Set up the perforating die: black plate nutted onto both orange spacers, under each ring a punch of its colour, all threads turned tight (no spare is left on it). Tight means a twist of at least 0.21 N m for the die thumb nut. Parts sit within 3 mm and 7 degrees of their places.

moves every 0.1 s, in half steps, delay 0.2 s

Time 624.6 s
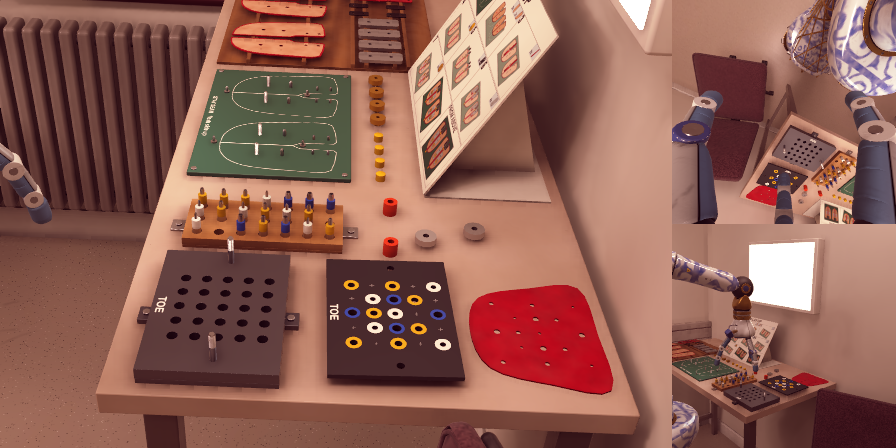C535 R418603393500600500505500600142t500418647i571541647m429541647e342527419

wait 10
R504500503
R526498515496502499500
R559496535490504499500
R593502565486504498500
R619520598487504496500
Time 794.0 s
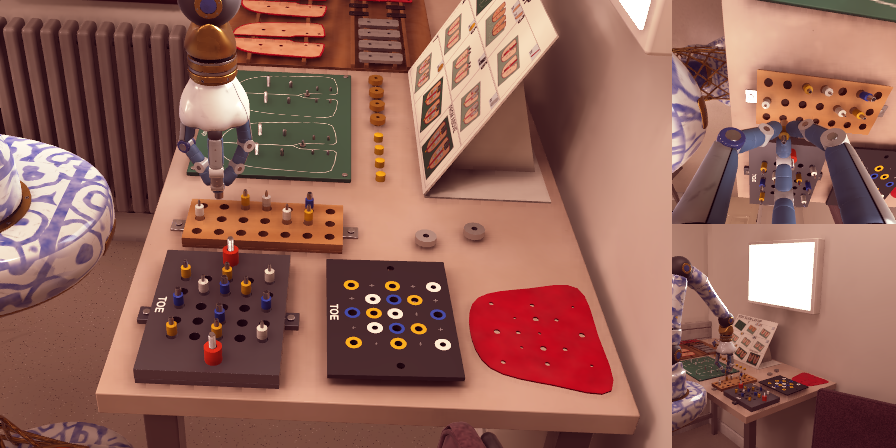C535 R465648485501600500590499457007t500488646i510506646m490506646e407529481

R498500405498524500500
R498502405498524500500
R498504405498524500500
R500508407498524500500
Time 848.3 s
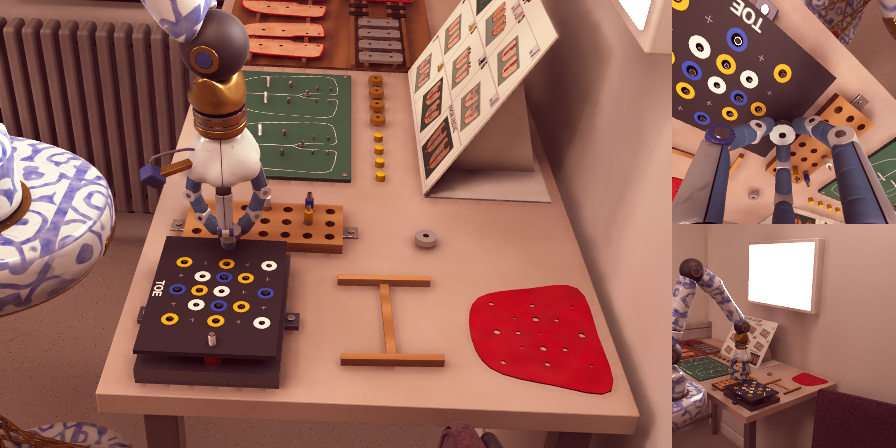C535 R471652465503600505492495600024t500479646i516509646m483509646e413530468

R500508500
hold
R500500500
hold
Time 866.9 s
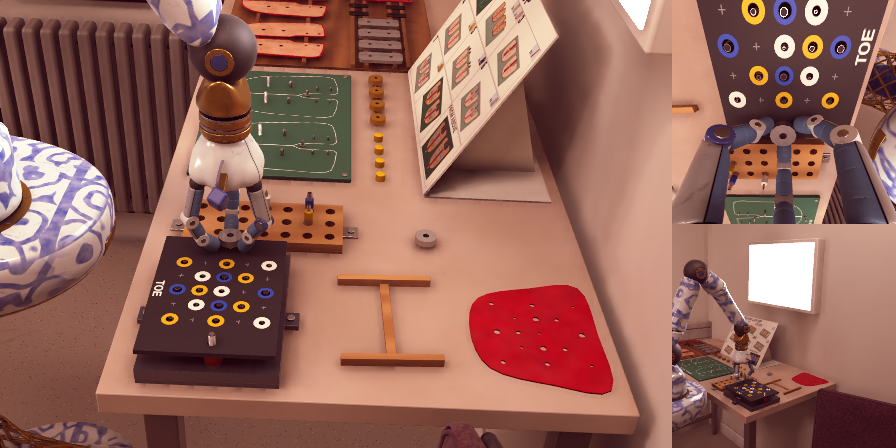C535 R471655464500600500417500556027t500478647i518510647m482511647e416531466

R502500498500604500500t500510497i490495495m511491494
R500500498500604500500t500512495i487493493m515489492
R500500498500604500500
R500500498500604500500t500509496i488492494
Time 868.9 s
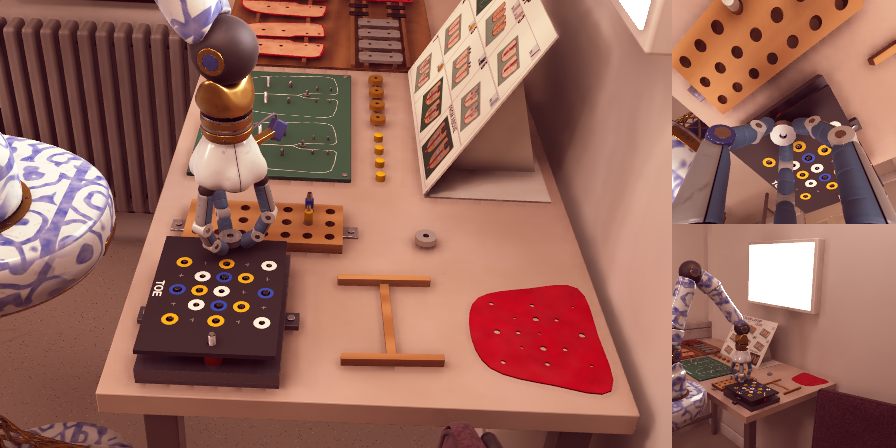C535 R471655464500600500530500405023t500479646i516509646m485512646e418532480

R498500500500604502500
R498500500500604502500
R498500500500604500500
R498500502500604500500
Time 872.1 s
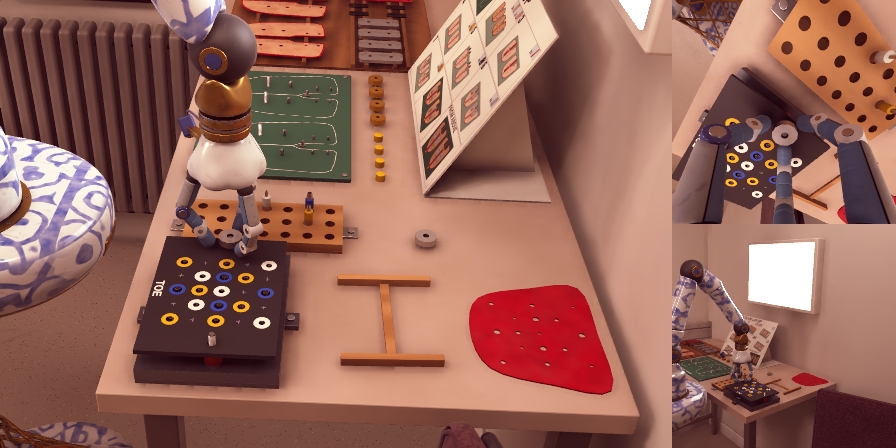C535 R471655464500600500597500525035t500474647i522513646m478513647e417531474

R500500500500384500500
R500500500500384500500
R500500500500384500500
R500498500500384500500
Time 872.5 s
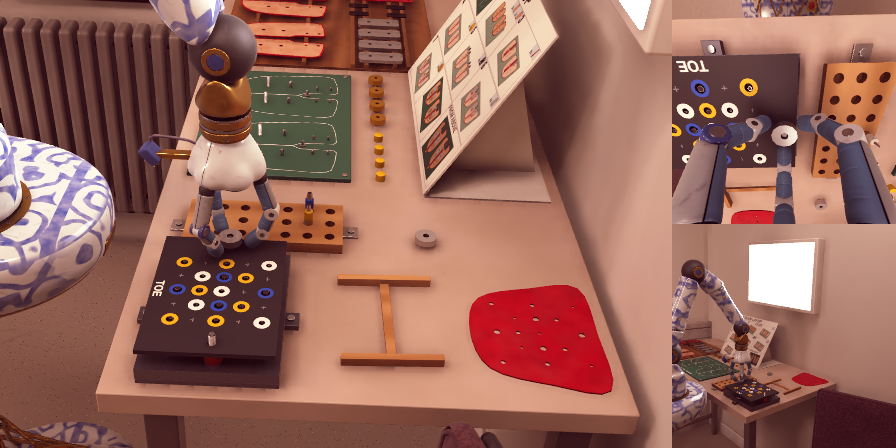C535 R471655464500600500544500590035t500474647i522513646m478513647e417531471

R500498500500384500500
R500500500500384500500
R500500500500384500500
R500500500500384500500
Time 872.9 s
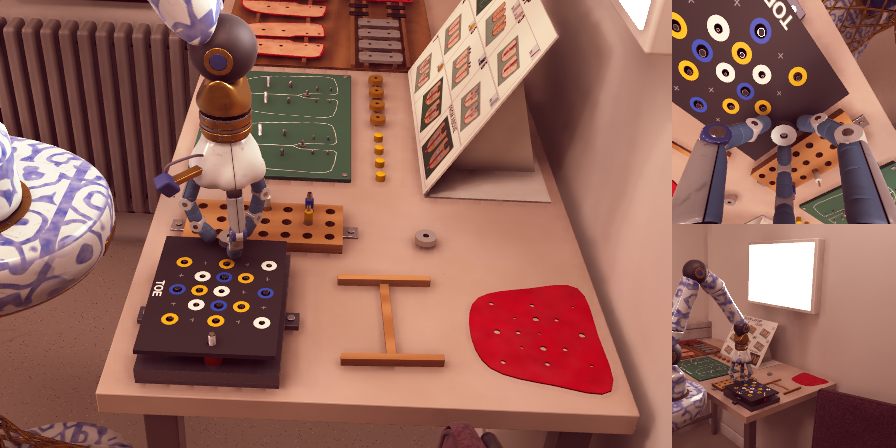C535 R471655464500600500460500592035t500474647i522513646m478513647e416531468

R498500500500392500500
R498500500500432500500
hold
R500500500500496500500
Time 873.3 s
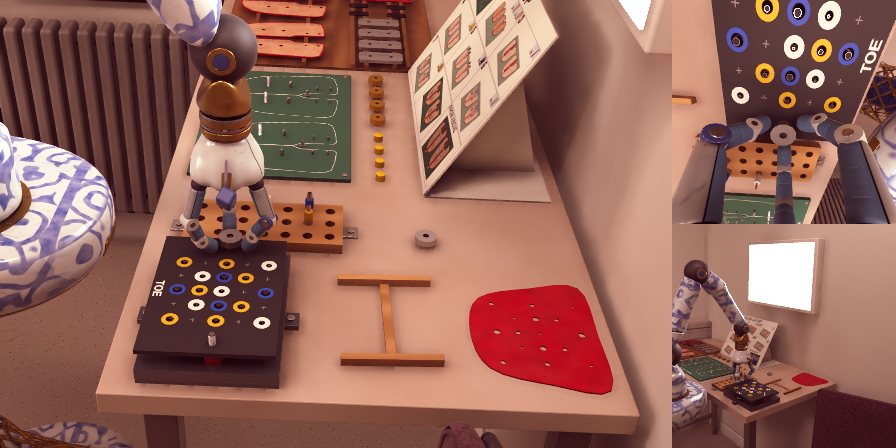C535 R471655464500600500407500536035t500474647i522513646m478513647e416531464

hold
hold
R500500500500506500500t500503500i498499500m502498500
R500500500500510500500t500505500i496498500m504497500
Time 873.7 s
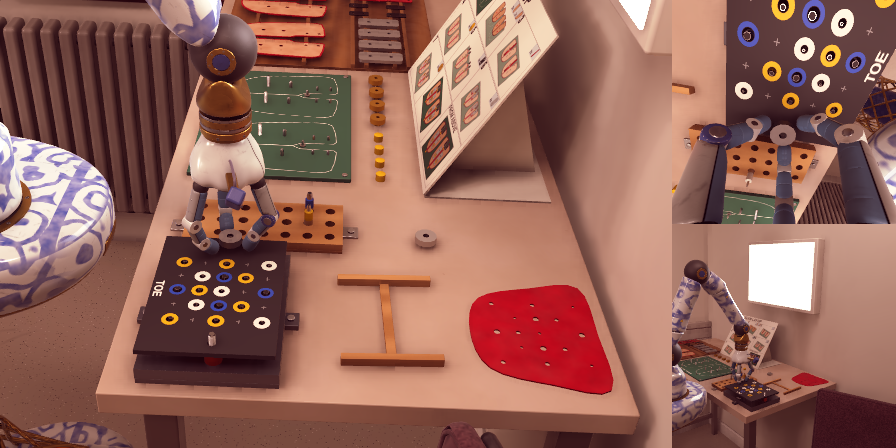C535 R471655464500600500405500531035t500474647i522513646m478513647e416531464

R500500500500522500500t500505500m504497500
R500498500500536500500t500505500i496498500m505497500
R500498500500556500500t500501500i496498500m505497500
R500500500500574500500m501500500
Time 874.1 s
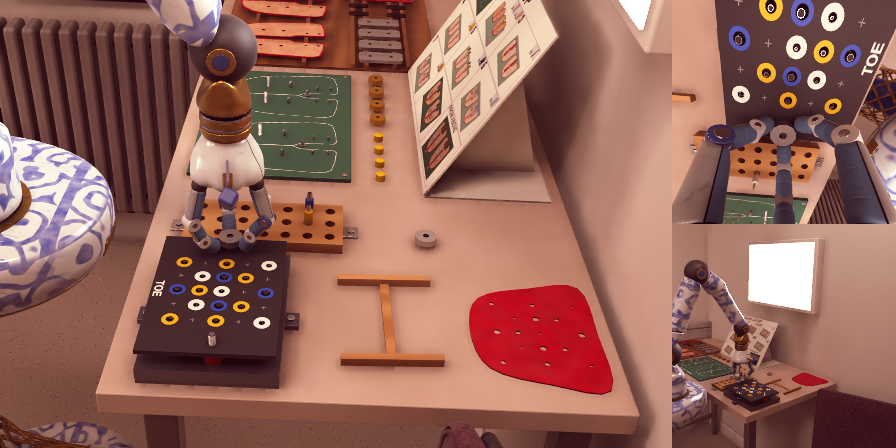C535 R471655464500600500410500543028t500478647i519511646m481511647e416531464

R500500498500590500500t500503499i499500500m502498499
R500500498500600500500t500507497i495497497m506494496
R500500500500604500500t500511496i490494495m512490494e503500520
R500500500500604500500t500513494i487492493m515488491
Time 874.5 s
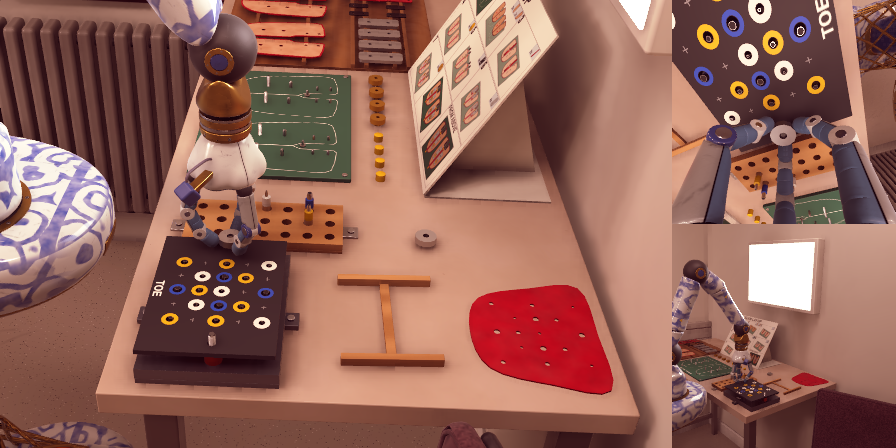C535 R471655464500600500448500585026t500479647i517510647m482512647e416531466

R500500500500604500500t500512495
R500500498500604500500i488493494m514488492
R500500498500604500500m513488492
R500498498500604500500
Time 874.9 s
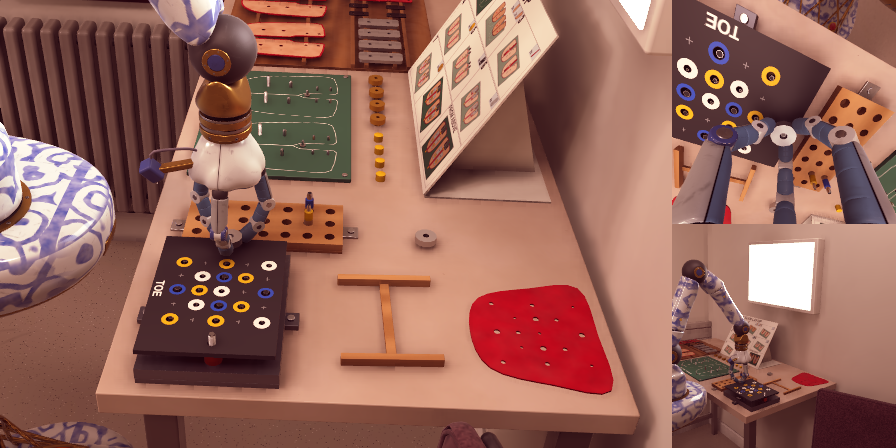C535 R471655465500600500522500597023t500481646i516510646m484512647e417531470

R500498498500604502500
R500500498500604502500
R500500498500604500500
R498500498500604500500
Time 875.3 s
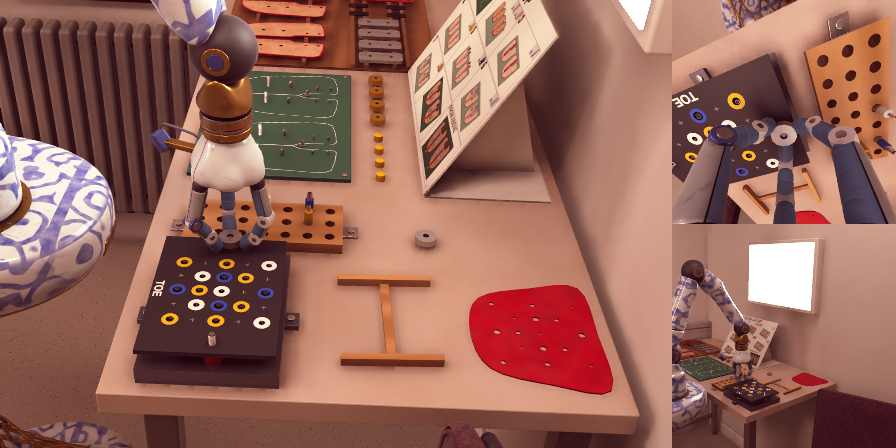C535 R471655465500600500584500554023t500481646i517510646m484512647e417531472

R498500498500604500500m512487492
R498500498500602500500
R498500498500604500500
R498500498500604502500
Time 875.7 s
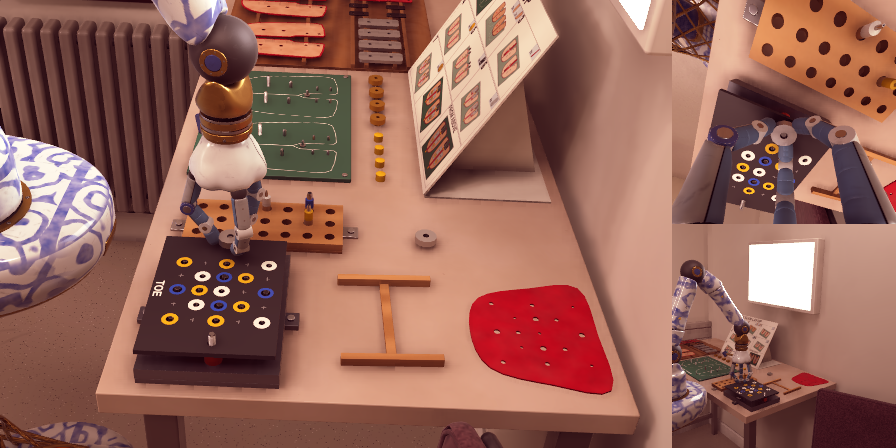C535 R471655465500600500598500480023t500481647i517510646m484512646e417532475

R498500498500604502500i487493493m511486493
R498500498500604500500
R498500498500604500500e501502524
R498500500500604502500
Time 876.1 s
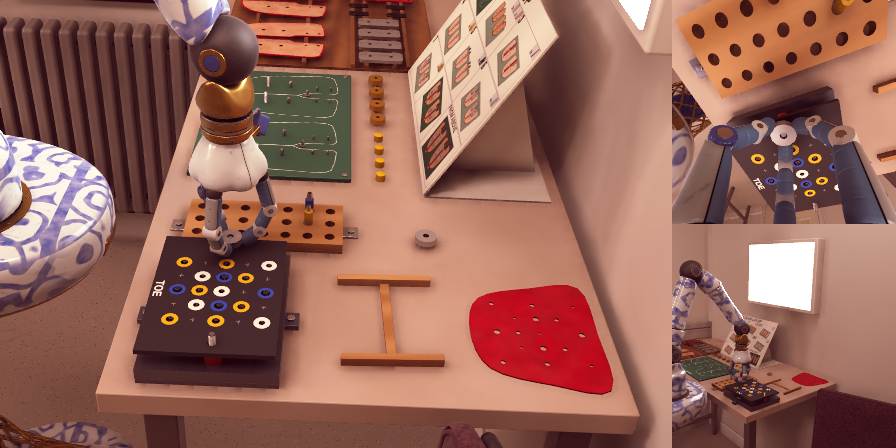C535 R471655464500600500556500417023t500480647i517509646m484511646e418532478

R498500500500604502500
R498500500498604500500
R498500500498604500500
R498500500500604500500
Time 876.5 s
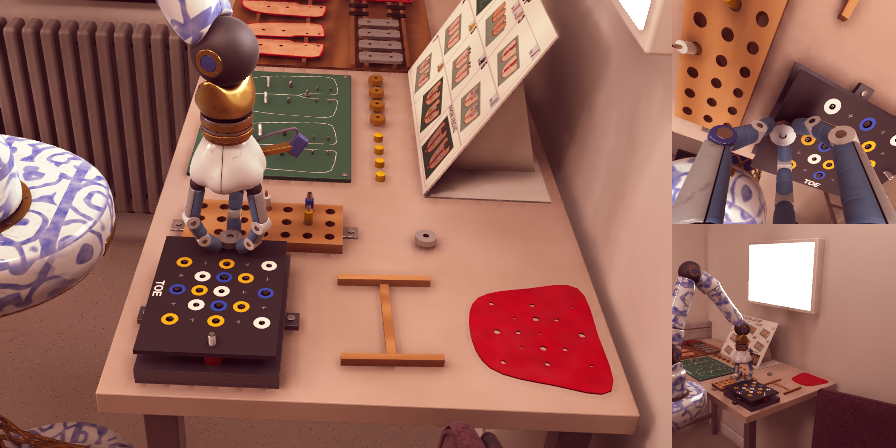C535 R471655464500600500482500402023t500480647i516509646m483510647e419533482

R498500500500604500500
R498500500500604502500
R498500502500604502500
R500500502500596500500i489494495
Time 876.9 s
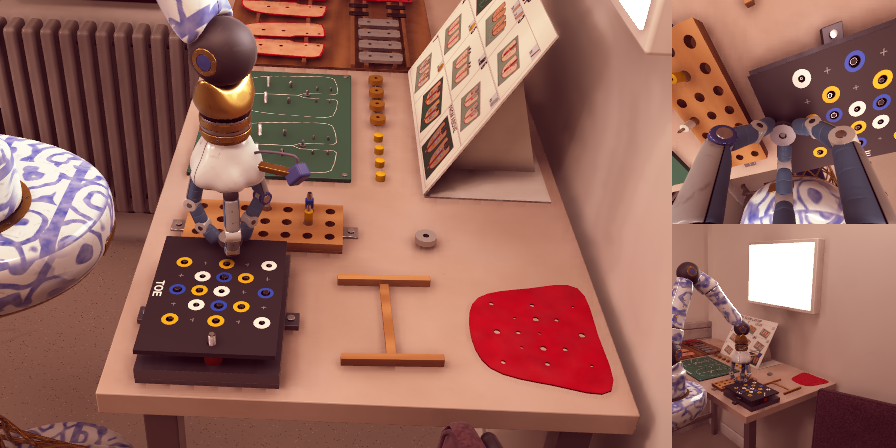C535 R471655464500600500419500442023t500480647i516509646m483510647e419534487

R500500500498560500500
R500500500498522500500
hold
hold
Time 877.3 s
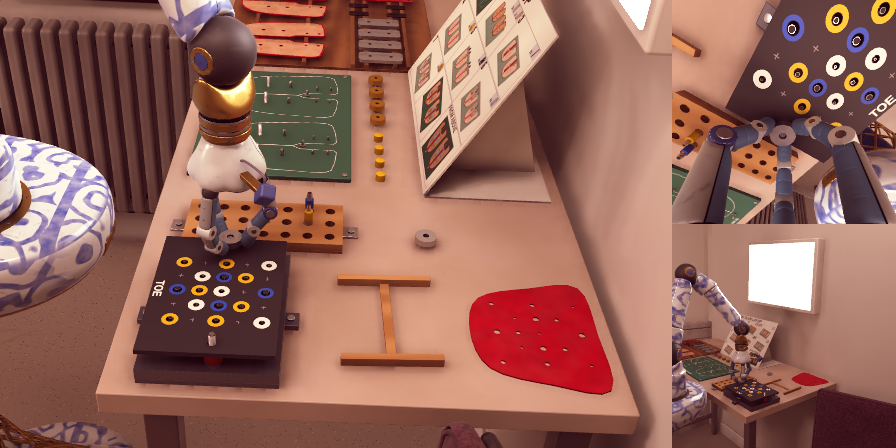C535 R471655464500600500400500494023t500480647i516510646m483510647e420535493

hold
R500500500500494500500t500507497i494496497m507493496
R500500500500484500500t500501500i499500500m501499500
R500500500500464502500t500499500i501500500m499500500
R500500502500442502500t500498500i502500500m499501500
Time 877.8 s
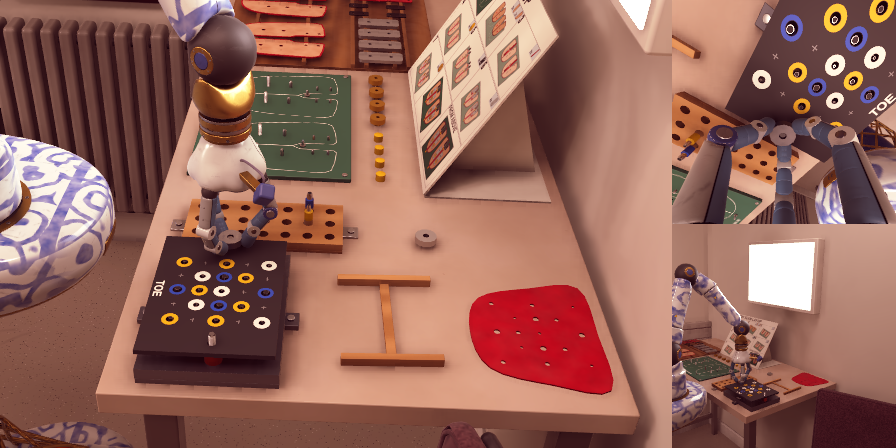C535 R471655464500600500400500493023t500480647i516510646m483510647e420535493

R500500502500416500500t500498500i502500500m499501500
R500500500502394500500t500497500i502500500m498502500
R500500500502386500500t500496500i504501500m496502500
R500500500500384498500t500496500i504502500
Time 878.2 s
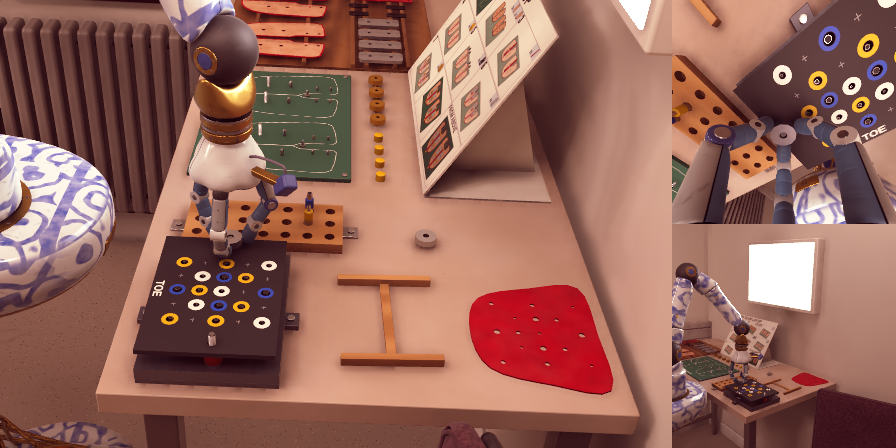C535 R471655464500600500412500453028t500477647i518512646m481511647e419534489

R500500500500384498500t500498499i503501500
R500500498500384500500
R500498500500384500500
R500498500500384500500i501500500
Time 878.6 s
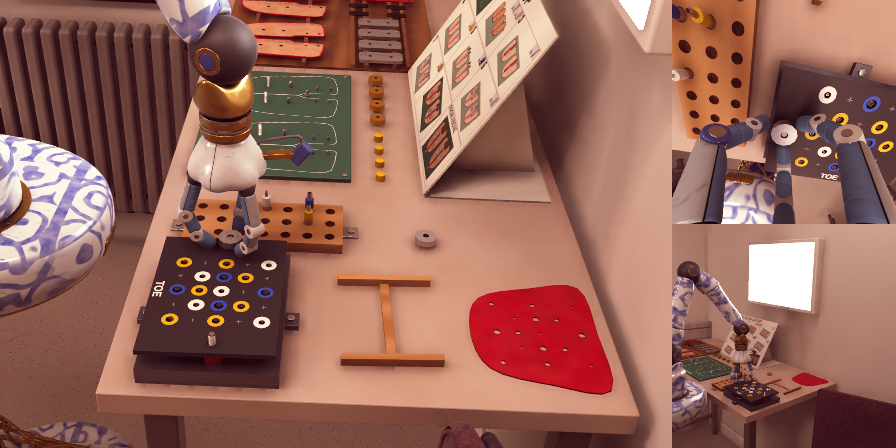C535 R471655464500600500478500403036t500473647i522513646m478512647e418533483

R500500500500384500500
R500500500502386500500
R500500500502386500500
R500500500500384500500
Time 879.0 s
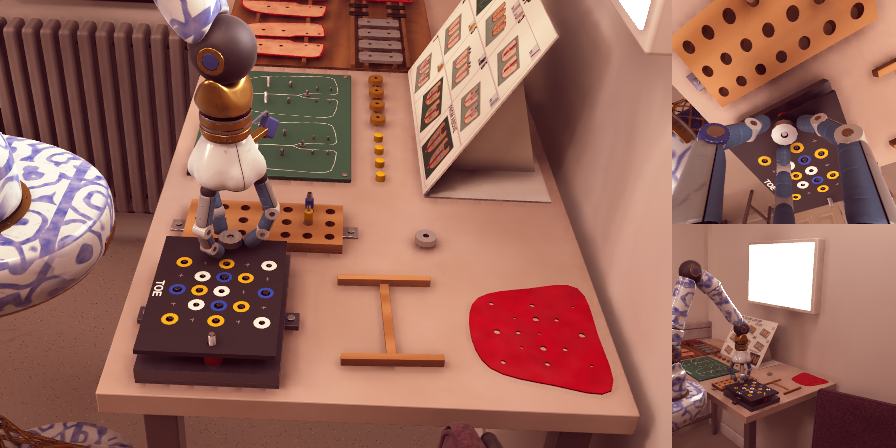C535 R471655464500600499560499420036t500474646i522513646m477513647e418532478

R500500500500384500500
R500500500500384500500
R500500498500384500500
R500500500500384500500
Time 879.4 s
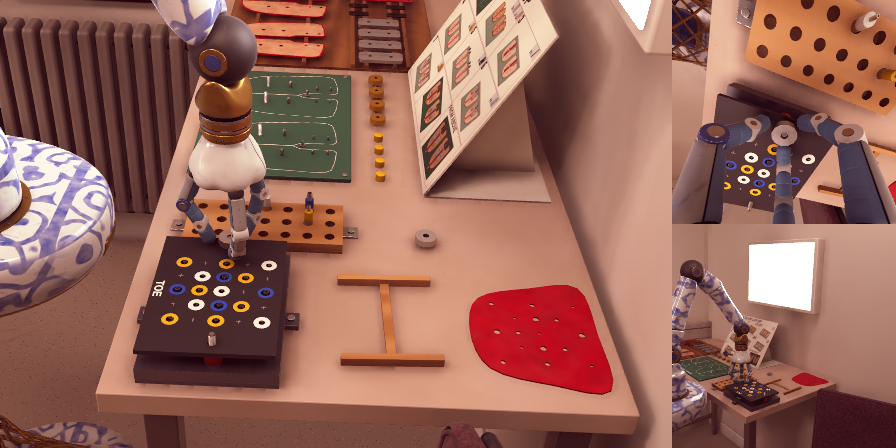C535 R471655465500600500600500493036t500474646i523513646m477513647e417531474

R500498500500384500500
R500498500500384500500
R500500500500384500500
R500500500500384500500
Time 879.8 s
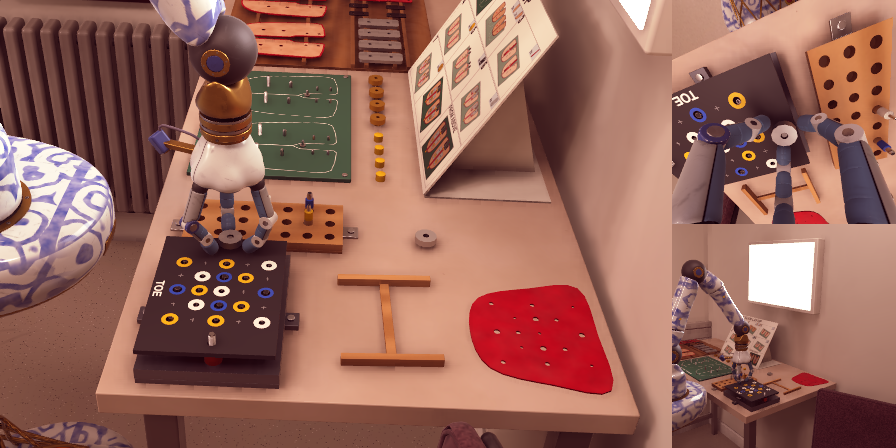C535 R471655464500600500570500571036t500474646i523513646m477513647e417531471

R500500500500386500500
R500500500500386500500
R500500500500384500500
R500500500500384500500e499500492
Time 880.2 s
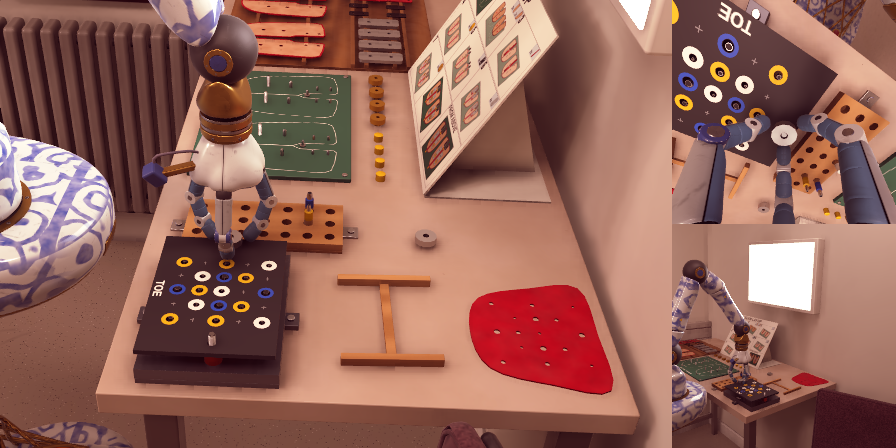C535 R471655464500600500492500600036t500474646i523513646m477513647e417531468

R498500500500384500500
R498500500502392500500
R500498498502432500500
hold
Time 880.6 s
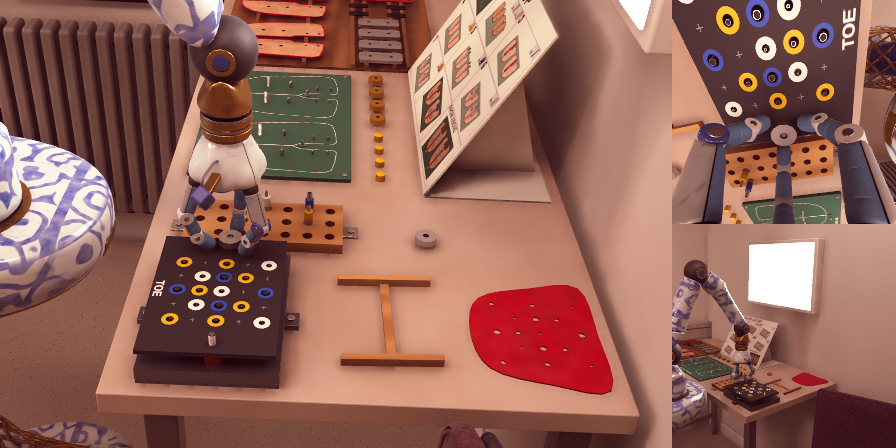C535 R471655465500600500419500558036t500474646i523513646m477513647e417532466

R500500500
hold
Rt500502500i498499500m503499499
R500500500500504500500t500504500i496498500m505497499
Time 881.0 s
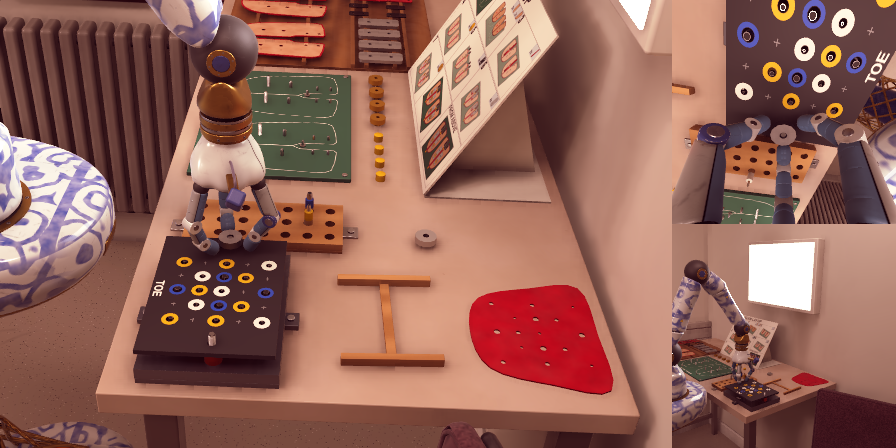C535 R471655464500600500405500532036t500474646i523513646m477513647e416532464

R500500500500510500500
R500500500500520500500t500504500i496498500m504498500
R500498500498534500500t500504500i496498500m504498500
R500498500498556500500i496498500m499501500
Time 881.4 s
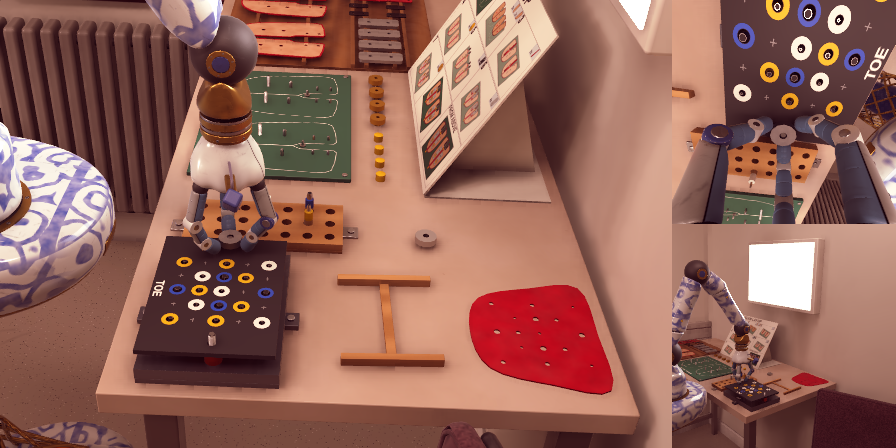C535 R471655464500600500407500537029t500477646i519511646m481511646e416532464

R500500500500576500500t500499500i499500500m500499500
R500500500500590500500t500507497i490494495m510492495
R500500500500600500500t500516492i480489488m521486487
R500500500500606500500t500522488i474485482m528482480
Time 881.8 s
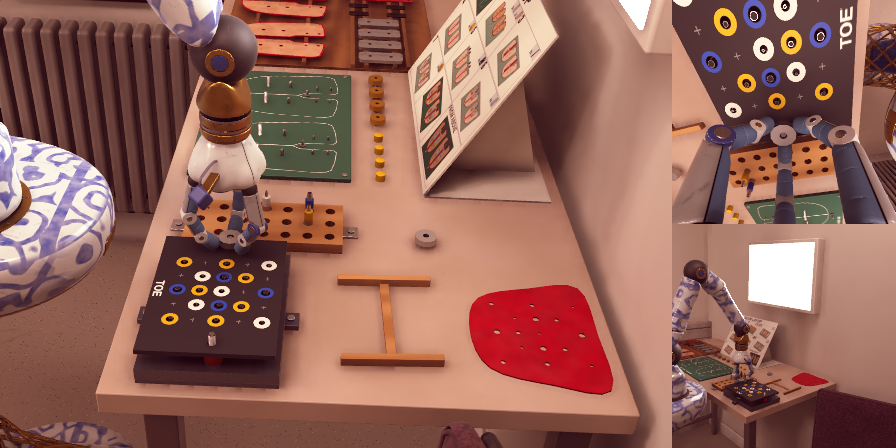C535 R471655464500600500433500574027t500478647i517510647m481512647e416531466

R500500498500606500500t500521489i475486483m527482481
R500498498500606500500m526482482
R500498498500606500500m525481483
R500498498500606500500
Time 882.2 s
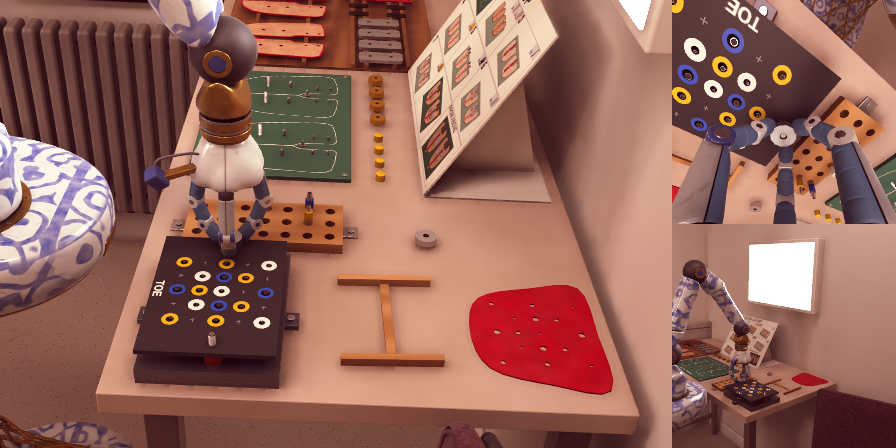C535 R471655465500600500504500600022t500481645i515509645m484512646e417531468

R500498498500604500500
R500498498500606502500
R500498498500606502500
R498498498500606500500m524480482
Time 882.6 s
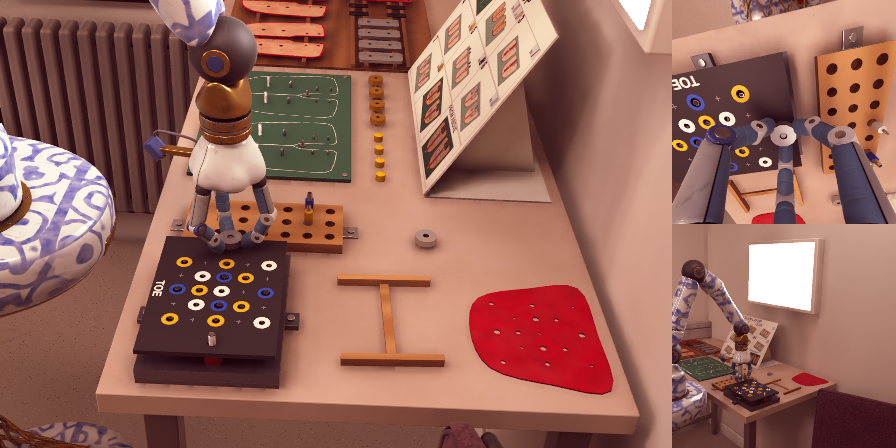C535 R471655465500600500573500568022t500481645i515510645m484512646e417531471

R498498498500606500500
R498498498500606500500
R498498498500606502500e501502522
R498498498500606502500
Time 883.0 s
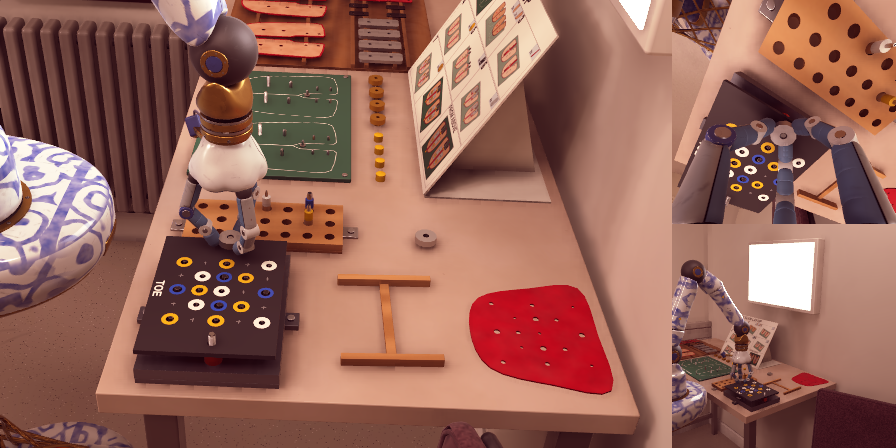C535 R471655465500600500600500496022t500480645i515509645m484511646e417532474

R498498498500602500500
R496498499500590500500
R496498499500572500500
R498498500500556500500m523479483
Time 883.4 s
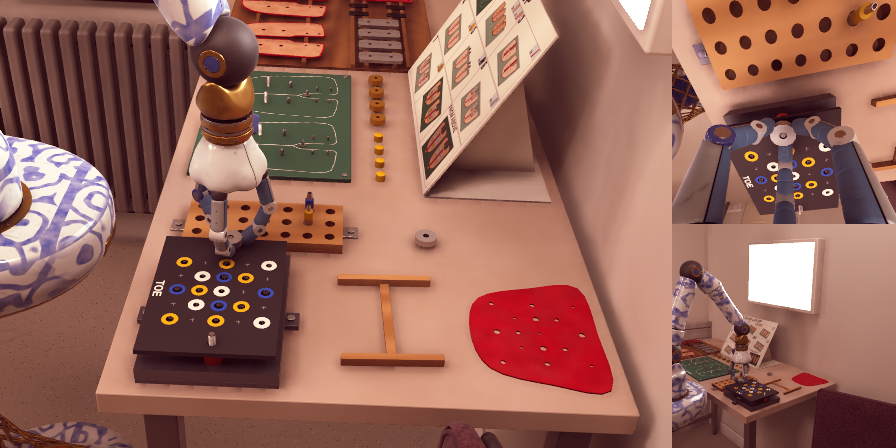C535 R471655464500600500569500428022t500480645i516509645m484511646e418532478

R496498501500544500500
R496498501500538502500
R498498500500536502500
R498498500500536500500
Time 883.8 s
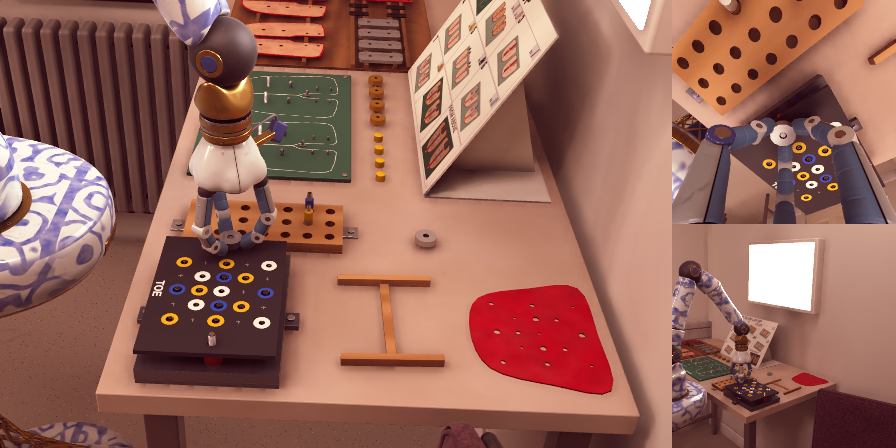C535 R471655464501600500536500407022t500480646i516509645m484511646e418532480

R498498500500538500500
R498498500500538500500
R498498500500538500500i475487484m522478482
R498498500500538500500
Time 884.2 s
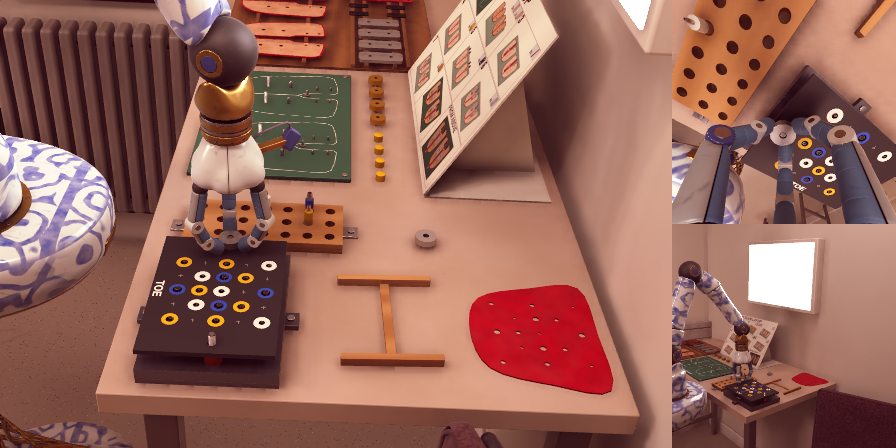C535 R471655464500600500509500400022t500480646i516508645m484511646e418533481

R498498502500536500500
R498498502500536500500
R500498500500536500500
R500498500500528500500i472489483m522483484
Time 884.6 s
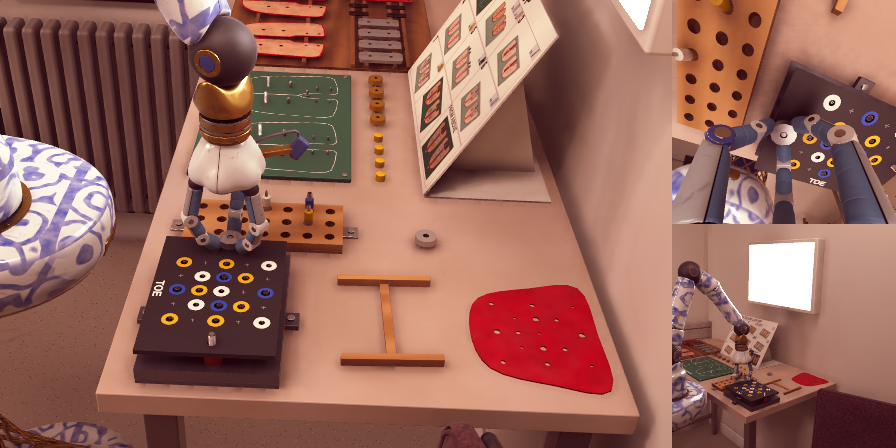C535 R471655464500600500482500402022t500480646i518508646m484507645e418533482

R500498500500518500500
R500500500500514500500
R500500500500514500500
R500498500500514500500t500521489m522484484
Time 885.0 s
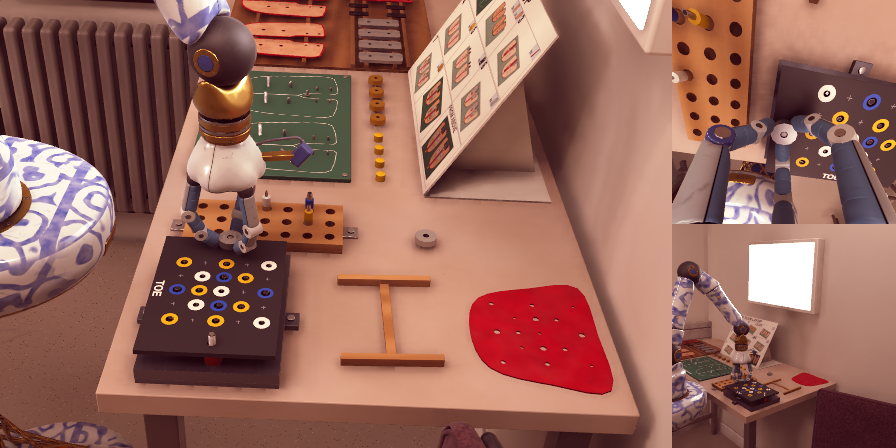C535 R471655464500600500465500407022t500480646i518507646m484507645e418533483

R500498500500514502500
R500500500500514500500m523485484
R500500500500514500500
R500498500500514500500
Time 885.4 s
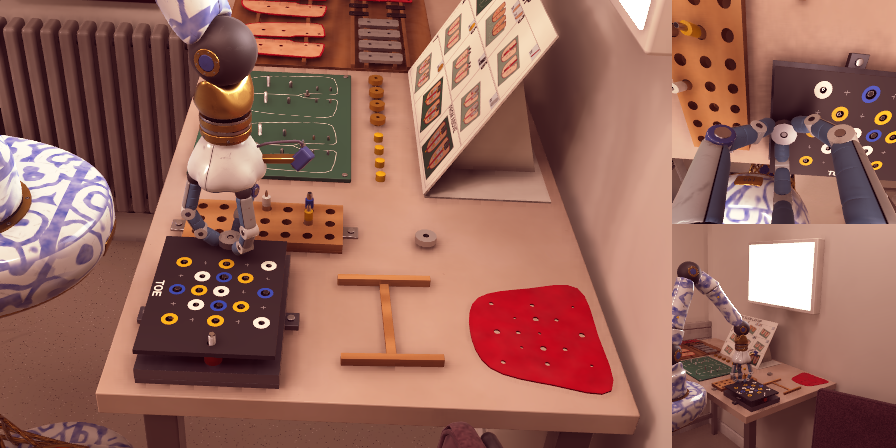C535 R471655464500600500456500410022t500480646i518508646m483507645e418533484

R500498498500514500500
R500498498500512500500i471490482m523486484
R500500500500514500500
R500500500500524500500
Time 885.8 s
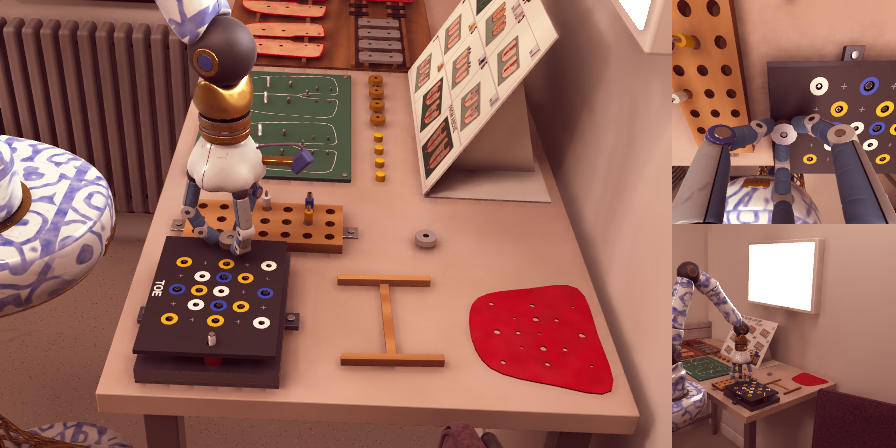C535 R471655464500600500447500415022t500480646i518507646m484507645e418533485

R500498498500532500500
R500500498500528502500
R500500498500520500500
R500498498500514500500
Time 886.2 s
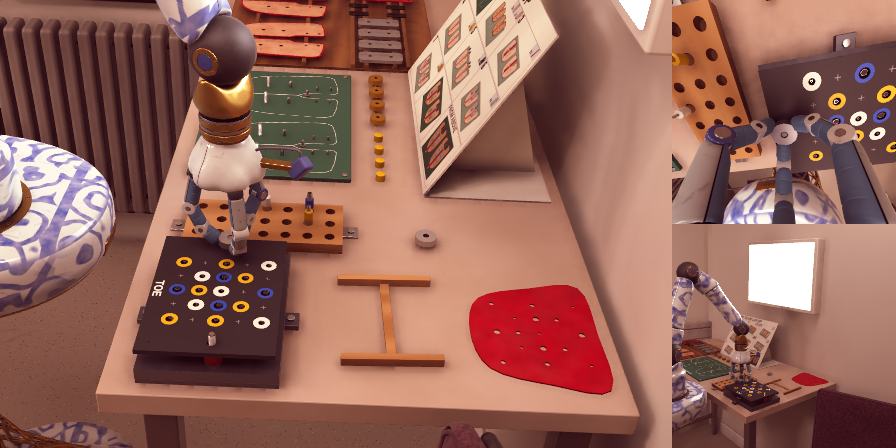C535 R471655465500600500434500425022t500480646i519506646m485509645e418533486

R500498498500514500500i469493482m522482484
R500500498500514500500
R500500498500514500500
R498498498500524500500i470495483m522481484
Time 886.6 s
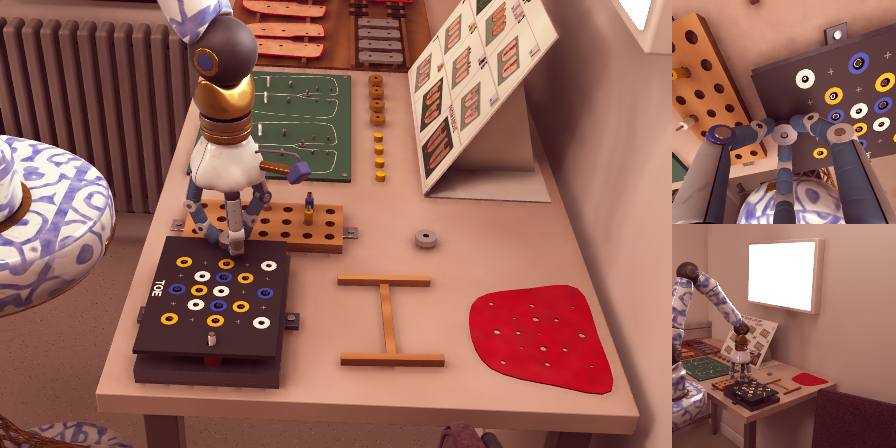C535 R471655465500600500426500433022t500481645i518505646m485510646e419534487

R498498500500534500500
R498500500500538500500i469497483m521479483
R498500498500536500500i468499483
R498498498500524500500m520476483
